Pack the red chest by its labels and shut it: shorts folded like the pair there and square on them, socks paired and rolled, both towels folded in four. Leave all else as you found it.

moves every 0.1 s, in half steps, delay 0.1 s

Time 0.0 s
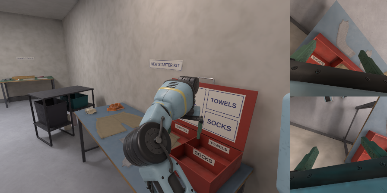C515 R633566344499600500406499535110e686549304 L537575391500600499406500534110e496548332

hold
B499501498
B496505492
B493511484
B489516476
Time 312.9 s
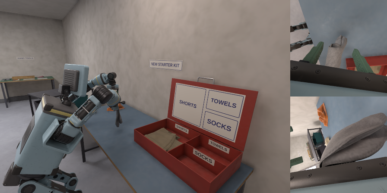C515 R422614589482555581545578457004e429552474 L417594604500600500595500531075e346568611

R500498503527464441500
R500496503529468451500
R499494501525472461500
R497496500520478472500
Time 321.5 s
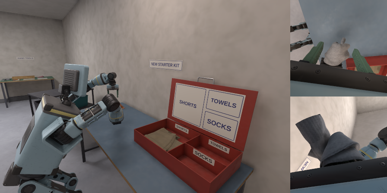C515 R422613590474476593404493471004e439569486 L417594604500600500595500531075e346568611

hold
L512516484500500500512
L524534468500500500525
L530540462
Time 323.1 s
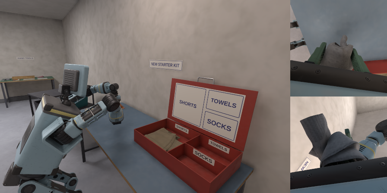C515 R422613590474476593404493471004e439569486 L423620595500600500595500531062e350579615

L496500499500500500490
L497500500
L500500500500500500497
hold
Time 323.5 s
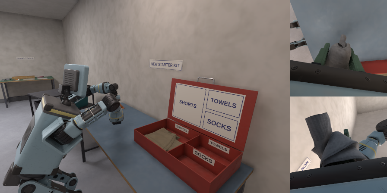C515 R422613590474476593404493472004e439569486 L422620594500600500595500531043e349579615

L500500500500500500493
hold
L500498500499500499490
hold
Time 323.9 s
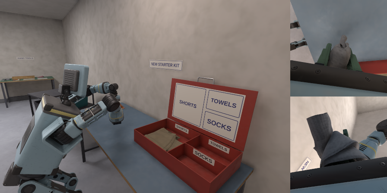C515 R423613590474476594404493472004e439569485 L422620594499600500595501531032e349579615

L501500499500500500490
L500500497
L501500496500500497490
L501500496500500497490
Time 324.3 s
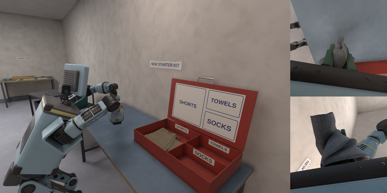C515 R423613589474476594404493472004e439569485 L421620595499600500595501531017e349579616

L504498496500500500492
L504498496500500500492
L504500496499500499493
L504500496499498499493
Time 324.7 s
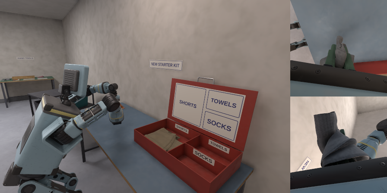C515 R423613589474476594404493472004e439569485 L421620595499600501595500531014e348579616

L504500496499498499493
hold
hold
hold
L504498496
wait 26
R493500505500498500510
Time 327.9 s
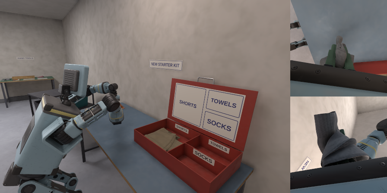C515 R423613589474476594404493472004e439569485 L421620595499600500595500532014e348579616

R493500505500498500509 L504498498
hold
R490500502 L504498501
R490500502 L502496507
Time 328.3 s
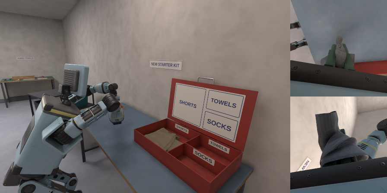C515 R423613589475476594404493472010e439569485 L421620595499600500595501531013e348579616

L501494514e493492502
L499494521
L498492523
L497492524
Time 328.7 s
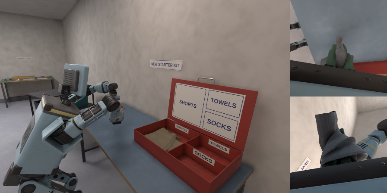C515 R423612590474475593404494472010e439569486 L420619597500600500595501531013e347578617

L495492528
L494492533
L492490536
L490490537
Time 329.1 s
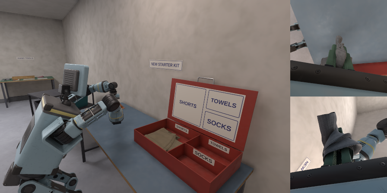C515 R422613590474476593404493471013e439569486 L419617603500600500595500531012e345579618

L492490536
L493490534
L491490533
L490490534
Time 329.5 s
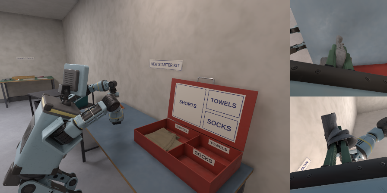C515 R422613590473476593404493471013e439569486 L417615611500600500595500532012e342579620

L490492534
L491492533e489494503
L491492530
L495494520
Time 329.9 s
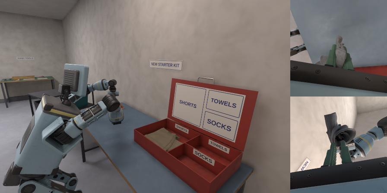C515 R422613590473476593404493471013e439569486 L415614617500600500595500532012e340579621

hold
L500500500
hold
hold
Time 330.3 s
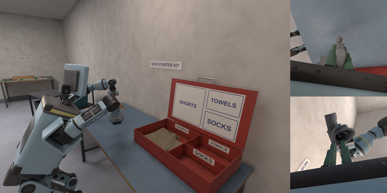C515 R422613590473476593404493471013e439569486 L414613620500600500595500532012e339578622

hold
hold
hold
hold
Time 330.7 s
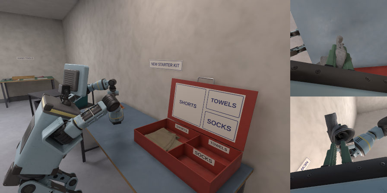C515 R422613590473476593404493471013e439569486 L414613620500600500595500532012e339578622

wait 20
R503498500499500504500
R504496498499502510500
R508494497499502516500e501500496
R513492495499504521500e501500496
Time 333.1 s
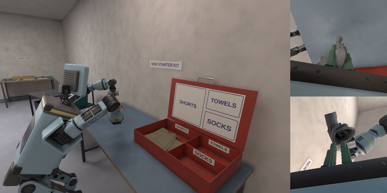C515 R423612589475475594405488472013e439569485 L414613620500600500595500532012e339578622

R514490494498504528500e503500494
R517488494500504535500e505502491
R521488492500506541500e507504490
R526490489500506547500e508504488
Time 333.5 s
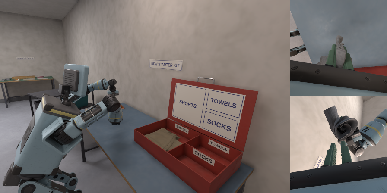C515 R426610588485471594409466475013e440569484 L414613620500600500595500532012e339578622

R529488486502506551500e508504486
R533490485504508558500e509504484
R536492482505508562500e509504484
R540492480507508566500e509504481
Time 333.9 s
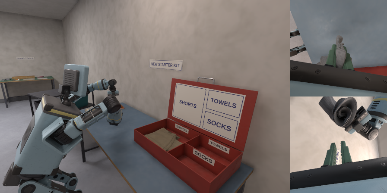C515 R433607585502467594430432478013e442570480 L414613620500600500595500532012e340578622

R544496476510510572500e511506480
R547498473514512576500e512508478
R548502468517512579500e512508478
R552506464520514581500e512508475
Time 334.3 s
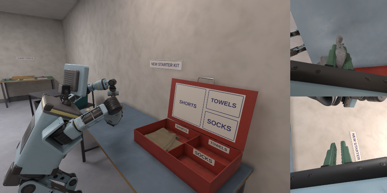C515 R443607580528468591475406475013e444571476 L414613620500600500595500532012e339578622

R556508460526518584500e512510475
R556514457529520584500e512512475
R556516454533524582500e512512475
R555516453537528581500e512512475
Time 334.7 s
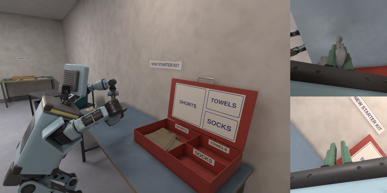C515 R456609571557479580530415456013e447574470 L414613620500600500595500532012e339578622

R553520451539530579500e512516475
R549522450541534576500e513516474
R543524450541536573500e511518480
R538526450540540569500e511518480
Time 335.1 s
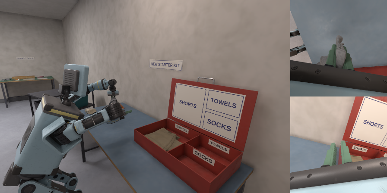C515 R467614560580500560555461426013e449577465 L414613620500600500595500532012e339578622

R532526448539542566500e509516478
R522528450541542565500e509518478
R514526450539544564500e509520478
R504528449537546564500e509522478
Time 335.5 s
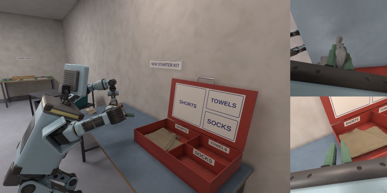C515 R474619548588530537536511407013e452581460 L414613620500600500595500532012e339578622

R494524451535546559500e508518477
R487522455533546558500e505514480
R481516455533548558500
R477508457533550555500
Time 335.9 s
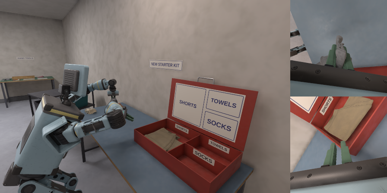C515 R472625538576561520489543410013e453585455 L414613620500600500595500532012e339578622

R474498460533554552500
R474490463533556552500
R475480466533556550500
R478474468531554543500
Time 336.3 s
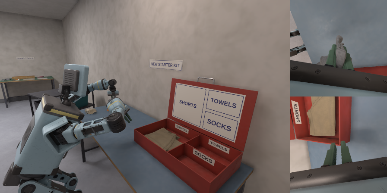C515 R467623529552584512437548438013e454588449 L414613620500600500595500532012e339578622

R482470472527552539500
R486466476524550536500
R488466481521548530500
R489466482519544526500
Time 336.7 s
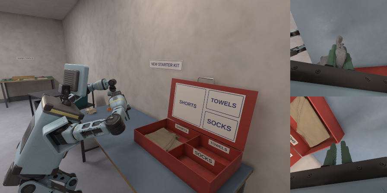C515 R463616523531594514408534478013e454589443 L414613620500600500595500532012e339578622

R491466483518540525500
R494468483516536523500
R495470485514530521500
R495472487511528518500
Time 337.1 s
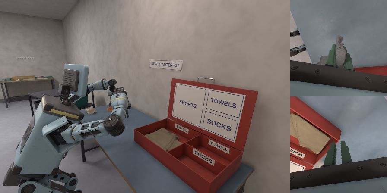C515 R461610519520596519402519507013e453588440 L414613620500600500595500532012e339578622

R495476490508524515500
R495480490506520514500
R497484492506516511500
R497488494506512508500
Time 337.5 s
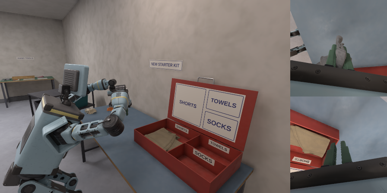C515 R460604517511597523404504528013e452587437 L414613620500600500595500532012e339578622

R497492497503508506500
R499496499
R500498500
R500500500500500500500
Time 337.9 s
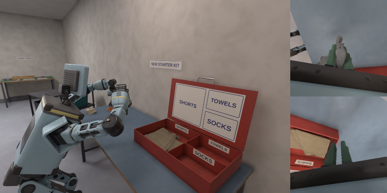C515 R460603516509597524405500533013e452587436 L414613620500600500595500532012e339578622

hold
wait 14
B500498500
B500496500
B500494500
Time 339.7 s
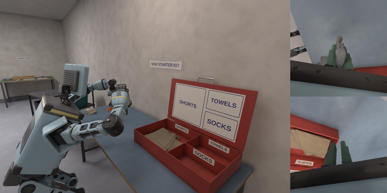C515 R460603516509597524405500533013e452587436 L414613620500600500595500532012e340578621

R501500499 B500493500
B501491500
B501489500
B501487500
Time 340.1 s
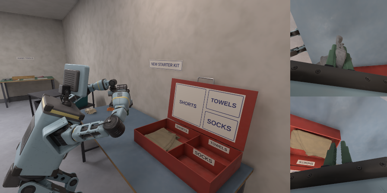C515 R462603513509597524405500533013e454587434 L416613617500600500595500532012e342578619

B500486500
B500484500
B501483500
B501481500
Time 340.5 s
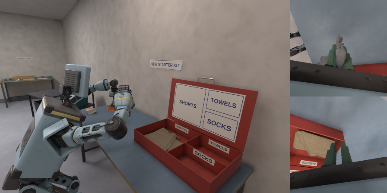C515 R466603508509597524405500533013e458587429 L420613612500600500595500532012e345578614

B501479500
B501478501
B501477501
B501475500
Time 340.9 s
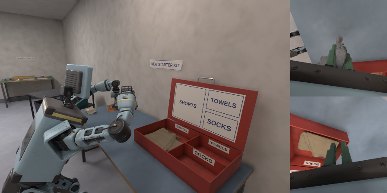C515 R472603501509597524405500533013e464587422 L425613605500600500595500532012e351578607

B501473500
B501472500
B501471500
B501470500
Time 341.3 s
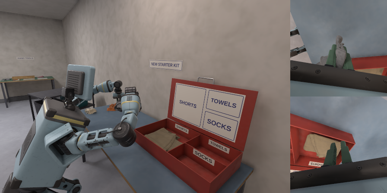C515 R479603492509597524405500533013e471587413 L433613596500600500595500532012e358578598

B501469500
B502468500
B502467500
B501466501
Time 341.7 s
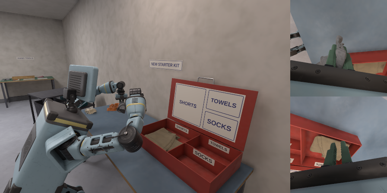C515 R487603482509597524405500533013e480587402 L441613585500600500595500532012e367578587

B501464501
B502464500
B502463500
B501463500
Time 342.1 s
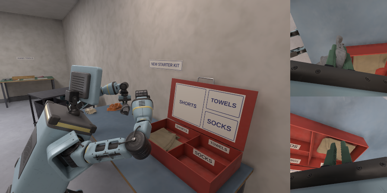C515 R498603468509597524405500532013e489587390 L452613572500600500595500532012e376578575

B501462500
B502461500
B502461501
B502461501
